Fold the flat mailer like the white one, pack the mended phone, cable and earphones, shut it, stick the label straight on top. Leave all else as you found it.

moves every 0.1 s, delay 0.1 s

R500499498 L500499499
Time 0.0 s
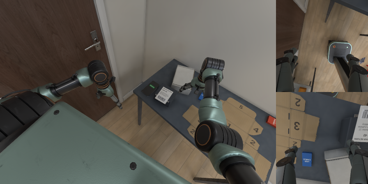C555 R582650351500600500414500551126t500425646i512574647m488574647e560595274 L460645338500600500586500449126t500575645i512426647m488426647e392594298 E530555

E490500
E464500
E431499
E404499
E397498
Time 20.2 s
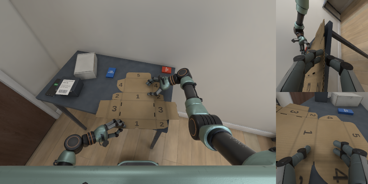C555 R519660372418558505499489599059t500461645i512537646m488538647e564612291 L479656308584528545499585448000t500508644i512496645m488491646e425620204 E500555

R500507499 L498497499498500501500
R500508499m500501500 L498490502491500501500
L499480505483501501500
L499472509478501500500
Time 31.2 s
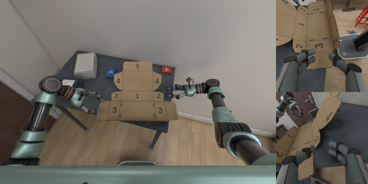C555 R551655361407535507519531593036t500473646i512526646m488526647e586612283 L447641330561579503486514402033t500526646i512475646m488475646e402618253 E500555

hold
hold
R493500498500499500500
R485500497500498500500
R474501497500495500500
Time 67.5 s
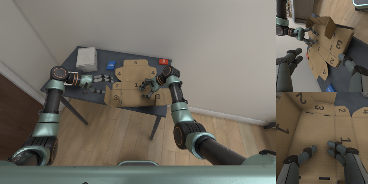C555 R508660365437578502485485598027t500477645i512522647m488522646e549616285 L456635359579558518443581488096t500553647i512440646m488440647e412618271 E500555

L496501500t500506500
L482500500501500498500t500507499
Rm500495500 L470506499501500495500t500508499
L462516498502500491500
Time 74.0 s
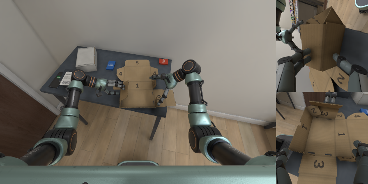C555 R527645357429571498487490599126t500406633i512591636m488591636e567618280 L472647360586551503449586498057t500537645i512463647m488464646e427618278 E500555

R519529503492505522500
R504527505495503518500
R491521505498501513500 Li500502499
R480514503499500507500
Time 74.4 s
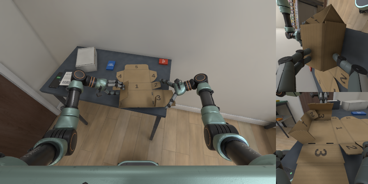C555 R536656359410544497496500600126t500398626i512601630m488603628e577615283 L472647360586551503449586498056t500537645i512463647m488464646e427618278 E500555

R474508500499499503500
R473503498
R474501498 Li500501500
R478501498
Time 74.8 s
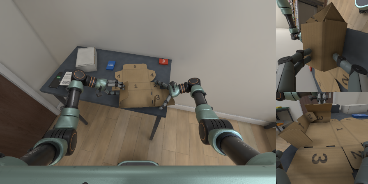C555 R528660359407537496496501600126t500398626i512601629m488602629e572614286 L472647360586551503449586498056t500537645i512465646m488464646e427618278 E500555

R483500498
R490500498
R495500499500500500500
Li500500501
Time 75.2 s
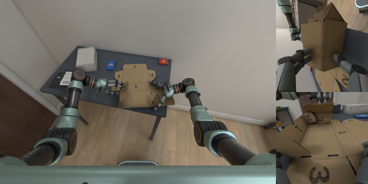C555 R520660359407537496496501600126t500398626i512601630m488602629e568615285 L472647360586551503449586498056t500537645i512465646m488464646e427619278 E500555

hold
hold
hold
hold
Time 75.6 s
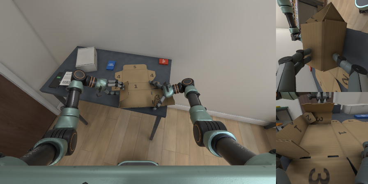C555 R520660359407538496496500600126t500398626i512601630m488602629e568615285 L472647360586551503449586498056t500537645i512464647m488464646e427618278 E500555

R501499497
Rm500499500
hold
Li500500499
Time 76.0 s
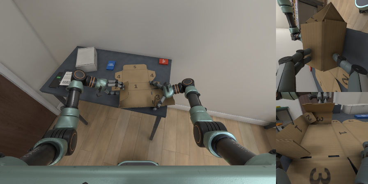C555 R520660359407538496496500600126t500398626i512601629m488600630e568615285 L472647360586551503449586498056t500537645i512464647m488464646e427618278 E500555

Rm500502498
Rt500504504i500496503m500495503
Rt500512510i500488507m500487508
R501498498500500499500t500512510i500488507m500487508
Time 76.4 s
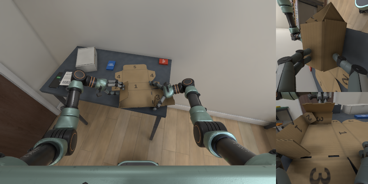C555 R520660359407538496496500600126t500400628i512599631m488597632e568615285 L472647360586551503449586498056t500537645i512464646m488464646e427619278 E500555

R502497497t500507505i500489507m500488508
Rt500498498i500489507m500488508
R501497499i500488508m500488508
R501497498500500499500t500503502i500499500m500499500 Li500501501
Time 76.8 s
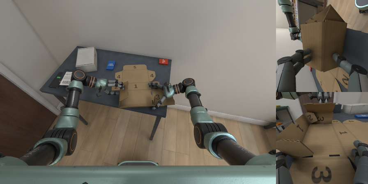C555 R521660358408538496496500600126t500406633i512584640m488584641e569616284 L472647360586551503449586498056t500537645i512464646m488464646e427618278 E500555

R502498497t500512507i500496501m500495501
R502498497t500518511i500492503m500490503
R502497498500499499500t500517509i500489504m500488504
R501497498t500513506
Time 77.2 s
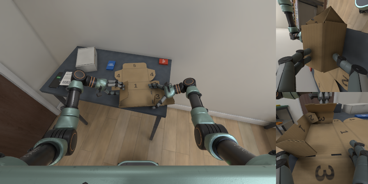C555 R522659358408539496496500600126t500417640i512577644m488576644e569617283 L472647360586551503449586498056t500537645i512464647m488464646e427619278 E500555

R501497499t500518508i500486506m500486506 L501499496500499502500
R501497498 L503499493500499505500
Rt500496500i500507499m500508499 L505501494500500510500
Rt500488497i500511497 L506501498500500511500
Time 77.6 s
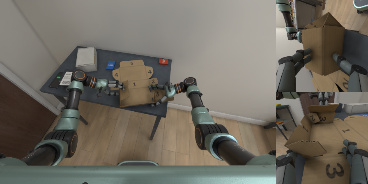C555 R522658357409540495495500600112t500434648i512564649m488563650e570617283 L473647358583555504445583497056t500537645i512464647m488464646e428619277 E500555

Rt500486495 L504500500500500507500
Rt500495498 Li500500499
Rt500501500
Rt500504501i500499500m500498500
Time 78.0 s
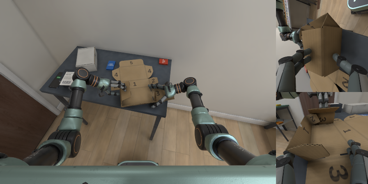C555 R522658357409540495495500600126t500421644i512575646m488575646e569617282 L474648358578562504438578497056t500537645i512465647m488463646e431620277 E500555

R503498501500497499500t500513502i500490501m500489501 L500499499i500499500
R508496503500493498500t500514501i500488500m500488500 Lm500501500
R515492506501493497500t500512500i500488500m500488500
R523489506501498496500t500508500i500489500m500489500 Lm500502500
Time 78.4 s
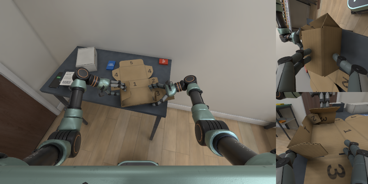C555 R524658358410542490489500599112t500435646i512564647m488564647e570614286 L474648358578562504438579497056t500537645i512464646m488463646e431620277 E500555

R529487505501504494500t500499500i500488500m500489500
R534487505501507492500t500492500i500488500m500489500
R534489509500508490500i500488500m500489500
R532493516500509490500i500488500m500489500
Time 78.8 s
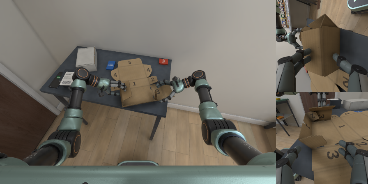C555 R537653361414550495495500600100t500433646i512550647m488551647e575613286 L474648358578562504438579498056t500537645i512464646m488464646e431620277 E500555

R521499523500509491500i500488500m500488500
R511504528500510490500i500488500m500488500
R498507528500509490500i500488500m500488500
R489509525499508490500i500488500m500488500 Lm500502500
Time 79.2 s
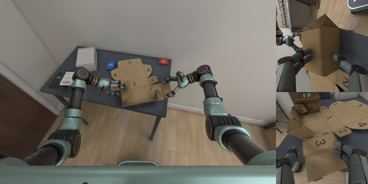C555 R544654371422562506508500600089t500430645i512536647m488537647e579610289 L474648358578562504438578498056t500537645i512464646m488464647e430620277 E500555

R481509519499507490500i500488500m500488500
R476507511499505490500t500514500i500497499m500497499
R474505503499503492500t500528500i500491497m500491497
R475503497500501495500t500515500i500497500m500496500
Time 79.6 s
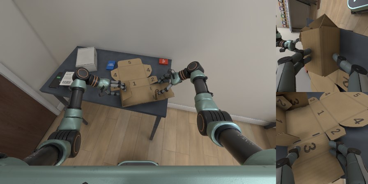C555 R537658379431572511516500599070t500438646i512525646m488526646e571608293 L474648358578562504438579498056t500537645i512464646m488464647e431620277 E500555

R479499496500500497500t500513499 Lm500503500
R486493498t500512499
R489489500t500512500
R488488500t500512500
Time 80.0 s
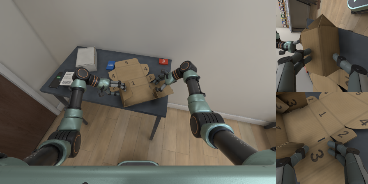C555 R530657378434575511517500599046t500459645i512522646m488522647e565610292 L474648358578562504438579498056t500537645i512464646m488464647e431620277 E500555

R486490500t500512500
R484493500t500512500
R482497501t500507499i500494499m500494499
R481501502t500517494i500485495m500486495 Lm500501500
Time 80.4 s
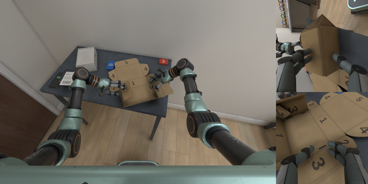C555 R524654379434574511516500599032t500473646i512522646m488522647e562610292 L474648358578562504438579498056t500537645i512464646m488465647e431620277 E500555

R480502503500499500500t500525489i500479492m500479492
R478500506500498500500t500499501i500505501m500505501
R480499507500498500500t500490505i500513504
R486501505500498500500i500514505
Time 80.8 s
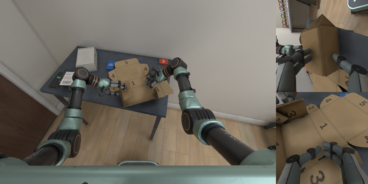C555 R515655381434574510515500599009t500486642i512512643m488512644e557608295 L474648358578562504438579497056t500537645i512464646m488464647e431620277 E500555

R493503502
R496503500
R498500499501499500500
R500499499501498500500
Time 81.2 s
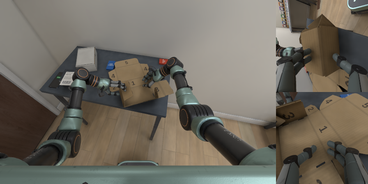C555 R512656382434574509513500599027t500477645i512522647m488521646e554605297 L474648358578562504438579497056t500537645i512464646m488464647e431620277 E500555

R499496493500495500500
R496493484500492499500
R491493473502486498500
R487496465506480497500
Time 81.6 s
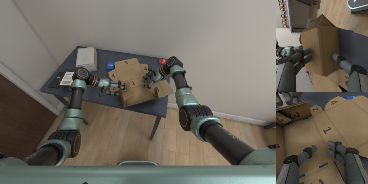C555 R510655378434575504505499600027t500477645i512522647m488521646e554605297 L474648358578562504438579497056t500537645i512464646m488464647e431620277 E500555

R486502462509478496500
R487508464510479497500
R491512473508485498500 L499499502
R496514487504492499500 L498498508500499500500
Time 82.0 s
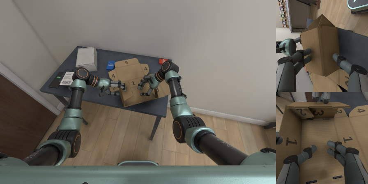C555 R505657364438578494475488596027t500477645i512522647m488521646e548612288 L474648358578562504438579497056t500537645i512464646m488464647e431620277 E500555

R499513496 L496496516500498500500
R500511500 L495495521500497500500
R501509500 L494496525500497500500m500501500
R501509500m500501501 L493497528500497501500
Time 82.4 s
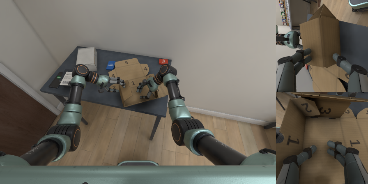C555 R504660362438579493471486595027t500477645i512522647m488521646e547613287 L472646366579562506439579496056t500537645i512464646m488465647e430617282 E500555

Rm500501501 L492498531500496501500
Rt500500501 L492498531500496501500
Rm500502501 L487500525499497502500m500499500
L479502517500497503500m500499500
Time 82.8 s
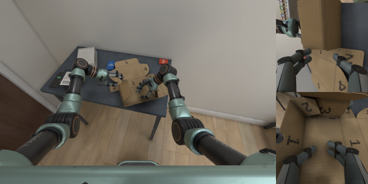C555 R504660363438578493471486595027t500477645i512522647m488521646e547613288 L468646378578562509438578493056t500537645i512464646m488465647e430610292 E500555

Rt500500501 L472506508500498503500
Rm500503502 L469510502500498503500
L475511499
L484513497
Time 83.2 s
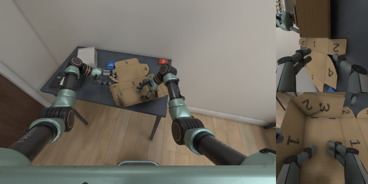C555 R504660363438579493471486595027t500477645i512522647m488521646e547613288 L457649381575565511435576491056t500537645i512464646m488464647e425605296 E500555

Rt500500501 L492510498
Rm500504502
L501501500
Rt500500501
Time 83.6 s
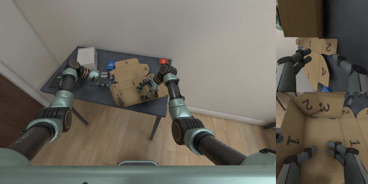C555 R504660363438579493471486595027t500477645i512522647m488521646e547613288 L454652380575565511435576491056t500537645i512464646m488464647e423605296 E500555

Rm500505502 Lt500499500i500501500m500501500
R501505499 Lt500495500i500505500m500505500
R500499500
R500494507500504500500 Lt500496500i500505500
R498490517500508501500 Lt500492499i500506499m500506499
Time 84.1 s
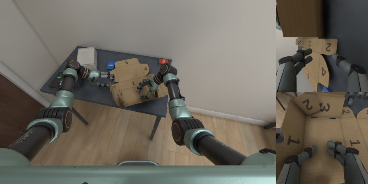C555 R505659362439579493471486595027t500477646i512522647m488522647e547613287 L454652380575565511435576491049t500534645i512467646m488467647e423605295 E500555

R498490528501512502500m500500499 L503498497500497500500t500499500i500501500m500501500
R497493535501515503500t500500499m500498498 L508499495500494500500
R497496538500517503500m500497499 L513501493500491500500
R497497538500517503500 L514502493500490500500
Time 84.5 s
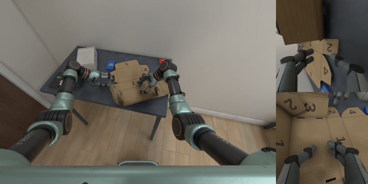C555 R503657373437577502486485598029t500477646i512522647m488524647e548609291 L455652379574566514436576488043t500531645i512470646m488470646e423608292 E500555

R498502530501513502500m500499500 L511504494500492500500
R500509516501508501500 L505506497500496500500
R500511506 L502507498
R501509501 L501507499
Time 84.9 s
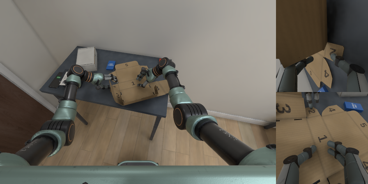C555 R502658385436575514504485599028t500477645i512522647m488522647e548603298 L459654377572566522437575481045t500532645i512470646m488470647e425614285 E500555

R501504499501501500500 L501504500
R503504497500502499500 L502503501
R504504496500504499500 L503502504500501500500
R506504496500505500500t500499501 L504501506500502500500t500503501
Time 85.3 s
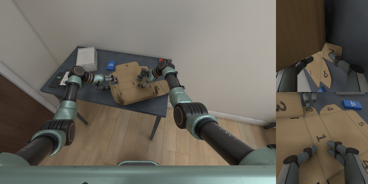C555 R502660386436575516507485599027t500478645i512522647m488522647e549603299 L459656378572566522437575481042t500529645i512469646m488470647e426613286 E500555

R508504495500506500500 L505501508500502500500t500504501
R509504494500507499500t500498501 L506501508500502500500t500505501
R509504492500508499500t500497501 L506501508t500506502
R508504492499507499500t500496501 L506501508500502500500
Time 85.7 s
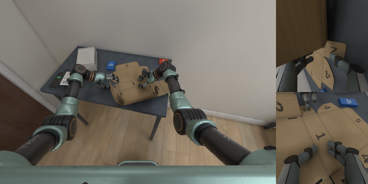C555 R504660385437575522515484598025t500479645i512522647m488523647e549608294 L461656381573566520437576482042t500529645i512469646m488470647e427610290 E500555

R508504492499507499500t500495502m500499500 L507501508t500507502
R508504493499507499500 L508501507500502500500
R507504493500506500500t500494502 L507502506t500508501
R506503493500505500500t500495501 L506502505
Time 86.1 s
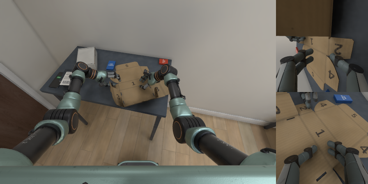C555 R507660384440575528525485595027t500478646i512522647m488523647e548613288 L463656384573565518437576484042t500529645i512469646m488470647e429607295 E500555

R505504494499504499500 L504502504500501500500t500508501
R504504495499503499500 L503502502t500508501
L501500501t500509501
R502506497 L500496500
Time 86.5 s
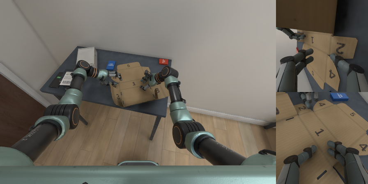C555 R508660382442575532532485594028t500477646i512522647m488522647e548615285 L465656386574565517436576484043t500530645i512469646m488470647e430604298 E500555

R502507497t500496501 L494493499
R502508497 L485493498t500506501
Rm500501500 L481497498
L483500499t500496500
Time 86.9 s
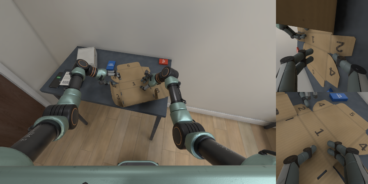C555 R508660382441574532532485594028t500477646i512522647m488522647e548616284 L462654386574566517436575484051t500538646i512469646m488470647e428604298 E500555

Rt500496501 L490502500t500494499
Lt500494499
hold
L501499499
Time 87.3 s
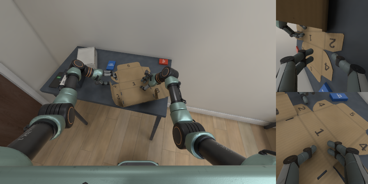C555 R508660382442574532532485594028t500477645i512522647m488522646e548615284 L457654386574565517436576485046t500533646i512469646m488470647e426603298 E500555

hold
hold
L498500496501499501500
L495499490503497501500
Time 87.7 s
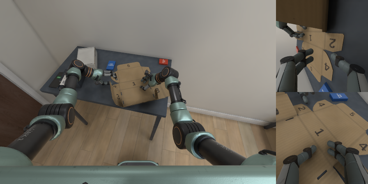C555 R508660383442574532532485594028t500477645i512522647m488522646e548615284 L457654386574565517436576485045t500532645i512469646m488470647e426603298 E500555

L492499484504495501500
L492499482504494501500
L493501483503495501500
Rm500501501 L497503487
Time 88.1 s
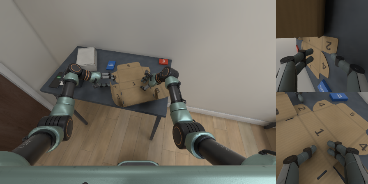C555 R508660383442575532532485594028t500477645i512522647m488522646e548615284 L454654381571566525436575484045t500532645i512469646m488470647e423612287 E500555

R502508497 L500504493
L501505497
Rm500502501 L504504500
L506502501
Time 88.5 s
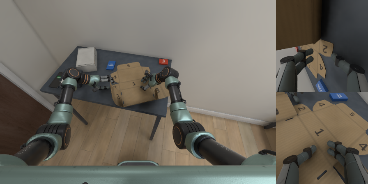C555 R508660383442574532532485593028t500476645i512522647m488521646e548615285 L453656377570566527436575484045t500532645i512469646m488470647e422615283 E500555

L508500502
L509499502
L508496502
L507494501500500499500
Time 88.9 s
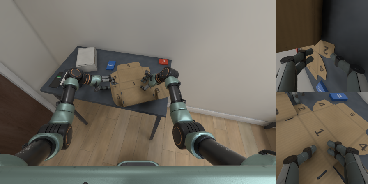C555 R509660383442575532532484593028t500477645i512522647m488522646e548615285 L455656378570566527436575484045t500532645i512469646m488470647e423615283 E500555

Rt500497502 L506494501
hold
Lt500495500
Lt500494500
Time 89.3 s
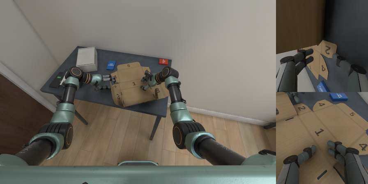C555 R509660383442575532532485594027t500477646i512522647m488522647e549615285 L456654378570566527436575484049t500536646i512469646m488470647e424615283 E500555

Rt500496501 Lt500497500m500501500
L505499501t500499499i500505500m500505500
L506500501500500500500
L507501501500500501500t500499499m500505500
L507502501499500502500t500499500i500504500m500505500
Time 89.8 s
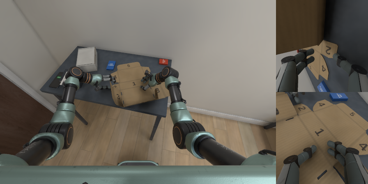C555 R509660383442575532532485594028t500477646i512522647m488522647e549615285 L457655378570566527435575484048t500538645i512473646m488473647e424615283 E500555

Rt500496501 L507503501t500500501i500504500m500505500
L507504501500500500500i500504500m500505500
L507505501500500500500i500504500m500505500
L507506501500500500500i500504500m500505500
